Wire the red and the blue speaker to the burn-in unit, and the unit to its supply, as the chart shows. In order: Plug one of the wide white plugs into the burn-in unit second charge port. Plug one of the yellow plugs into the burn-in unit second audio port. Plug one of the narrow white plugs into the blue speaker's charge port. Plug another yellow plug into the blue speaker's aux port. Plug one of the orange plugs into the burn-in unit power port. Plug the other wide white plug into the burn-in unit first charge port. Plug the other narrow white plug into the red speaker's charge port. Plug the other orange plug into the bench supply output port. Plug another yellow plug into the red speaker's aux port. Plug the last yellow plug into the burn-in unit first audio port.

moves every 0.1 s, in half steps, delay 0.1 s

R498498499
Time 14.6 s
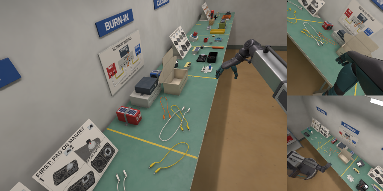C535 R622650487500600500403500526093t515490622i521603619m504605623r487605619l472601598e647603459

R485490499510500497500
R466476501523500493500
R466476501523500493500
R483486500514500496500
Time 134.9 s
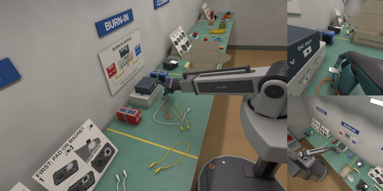C535 R517687511456587522548502588000t515536604i520560605m507532570r492529563l483531556e545635458

R490504480503462503500t504512493i501485490
R490504480503462503500t504514491i502483488
R488506479503462503500t504517489i503481486
R488506479503464503500t505519488i503479484
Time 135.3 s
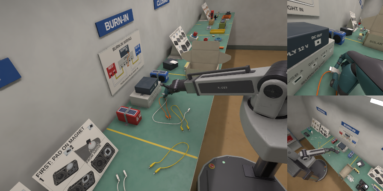C535 R515688507450586511525501597000t515536603i520560605m507532570r492529563l483531556e551636456

R489506482501466503500t505521486i504478482
R491508484501470503500t506523484i506476480
R493510489501478503500
R496514494501486503500
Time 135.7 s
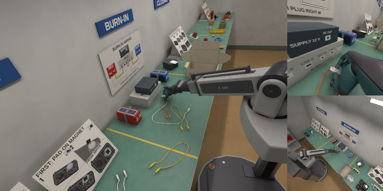C535 R513689502447585501501500600000t515536603i519560605m507532570r492529563l483531556e556638457

R495522496t505519488i505479484
R497524497t504515492i504483489m500499499r500500498l500500499
R498516499t503511495i503487492
Rl501500500
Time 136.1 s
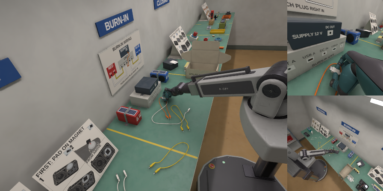C535 R513694501447585499497499600000t516536604i518560605m507532569r492529562l483531555e558642457

Rt503511494m500501501r499500500l501500501
hold
hold
hold
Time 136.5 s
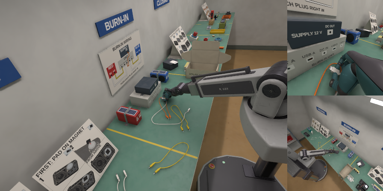C535 R513694502447585499497500600000t517535604i518560605m507533570r492529563l483531555e558642457

R498502499
R498504499498498499500t502510495i502488493l501500502
R500508500t502509496i502489494
R499508502t502508496i502490494
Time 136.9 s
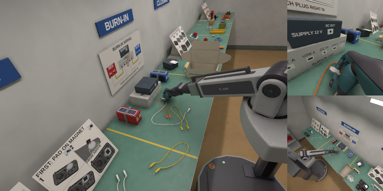C535 R513694501447585498496500600000t517535604i518560605m507533570r492529563l483531556e558643458

R500508500t502507497i502491495
R500510500
R498508499t501506497
R498506499i502492496
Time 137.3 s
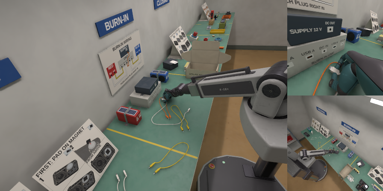C535 R513696501447585498496500600000t517535605i519560605m507533570r492529563l483531556e558644458

Rt501508496i502491495
R497504501i501490494
R497504501t501510495i501489493
Rt501511494i501488493
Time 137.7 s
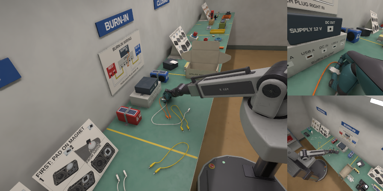C535 R513696501447585498496500600000t517534604i519560605m507533570r492528563l483531556e558644458

Rt501512494
Ri503487492
hold
Ri503488493
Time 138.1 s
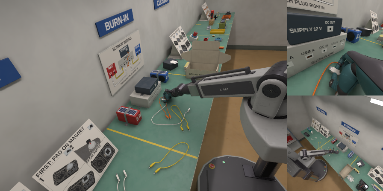C535 R513696501447585498496500600000t517534605i519560605m507533570r492528563l483531556e558644458

R498506499499500502500t501510495i502489494
R497506501500500506500i500490494
R497506501499500510500t501509495
R498508499499500510500i502491495
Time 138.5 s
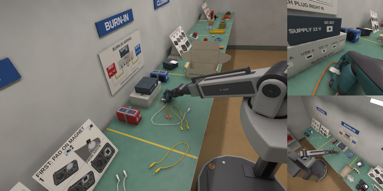C535 R513696501444583498496500600000t517534605i519560604m507533570r492528563l483531556e559645458

R498508499499500510500
R497508501499500508500t501508496
R496510501500500506500
hold
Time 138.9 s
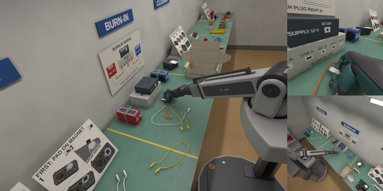C535 R513696501440580498496500600000t517534605i519560605m507533570r492528562l483531555e560646458

Ri501491495
hold
hold
hold
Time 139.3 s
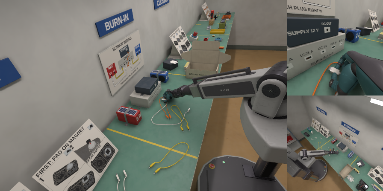C535 R513696502440580498496499600000t517534605i519560604m507533570r492528562l483531555e560646458

R494508498t502514492i503486491m500500502r499501501l500500504
Rt503521486i505480485m500500503r499501502
R494506498t504525482i506477481m500500501r500501501l500501503
hold
Rm500500499l501501501
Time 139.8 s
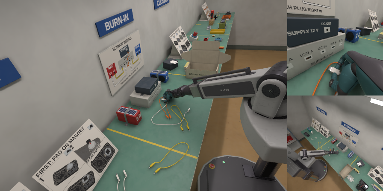C535 R513696502440580498496499600000t517534605i519559604m507533572r492528563l483530556e560646458

Rm500500499
hold
hold
hold
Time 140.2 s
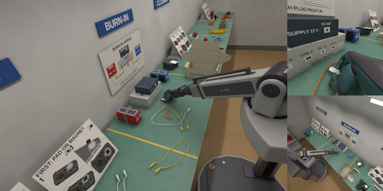C535 R513696502440580498496499600000t517535605i519558604m507533571r493529563l484531556e561646458

R495494502483500507500
R495482502471500509500
R495482502478500509500
hold
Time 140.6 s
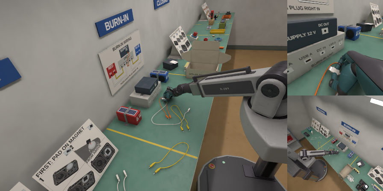C535 R513694502437577489496512599000t518535605i519559604m507533571r493529564l483531556e561643462

Rt503523483i505479484m500500499r499500498
Rt502519487i504483488l500500499
R498500499t502515491i503487492m500499498r499499497l500500498
R498492499t501512492i502488493r500499498l500500499
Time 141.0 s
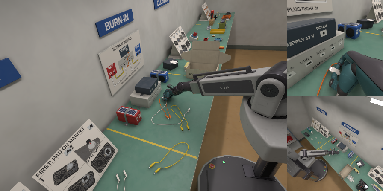C535 R513693502436576487496514599000t517535605i519559604m507533570r492529564l483531556e562642462

R498484499r500500499l501500501
R498476499503498499500m500500501
R498468499505498498500
R498452499512500496500i495490494m500501501
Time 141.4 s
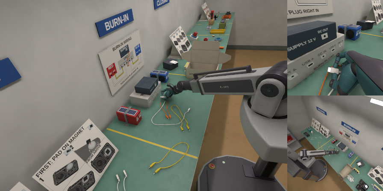C535 R513690501436576487496513599000t516535605i526558604m507532569r492529563l483531555e562640462

R498442499519500494500
R501448498516500495500
R501460498512500496500t503515490i496487491r499500500l500500501
R498478499t503514491i496487492
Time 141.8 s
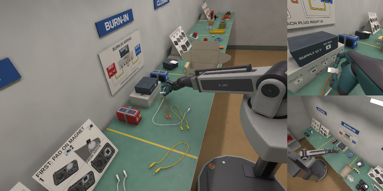C535 R513679501439579496496502600000t516535605i525558604m507533570r492529563l483531556e562631458

Rt503512492i497488493
Ri500487492r500500499l501500501
hold
hold
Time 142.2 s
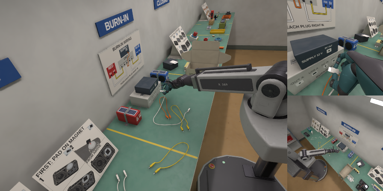C535 R513676501440580498496500600000t516535605i524559605m507533570r492529564l483531556e561629457

hold
R508504507498508495500
R520506515495518490500
R527506520494526485500t503514491i498487491
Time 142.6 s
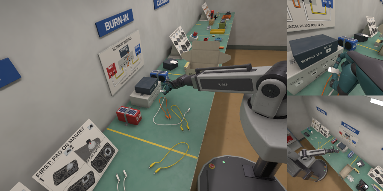C535 R514676502441581498498501600000t516535605i524559604m507533570r492529564l483531556e561629457

R528508522491534482500t504516489i499485489
R526512528490540480500t504519487i500482487
R522518533491542478500t504521485i503480485
R508524532491538478500t504523483i505479483
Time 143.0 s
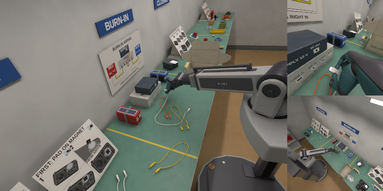C535 R521678507451587506522506597000t517535605i519559604m507533570r492529564l483531556e557627458

R492528531492532480500t504525481i505477481
R481526523496520488500
R478520516
R487512508501502498500t505523483i505479483
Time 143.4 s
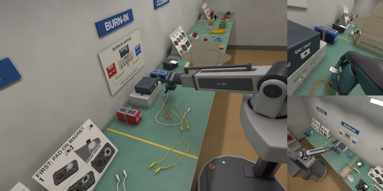C535 R520684514465593511544507589000t516535605i519559604m507533570r492529564l483531556e544630465

R494504504t504519487i504482487m500500499l501500500
Rt503515491i503486491m500499499r500500498l501500499
R498500499t502513492i503488493
Rr500500499l501500500
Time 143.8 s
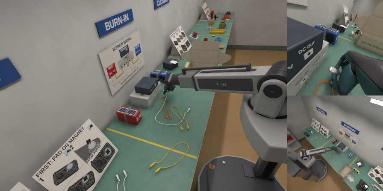C535 R519685515465593511545506589000t517535605i519559604m507532569r492529563l483531556e543630465

Rm500500501l501500501
hold
hold
R490502505496502499500
